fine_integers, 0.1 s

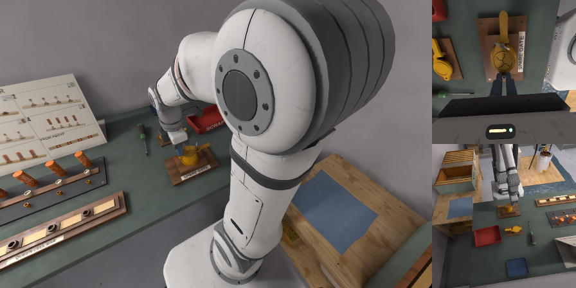R 398 28 102, -1 0 -100, -100 -2 1, 8. Camera -7 107 562, 59 -33 -73, -49 -87 0
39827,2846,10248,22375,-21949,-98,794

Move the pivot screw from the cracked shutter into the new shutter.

39843,2964,10883,22321,-22051,-121,565
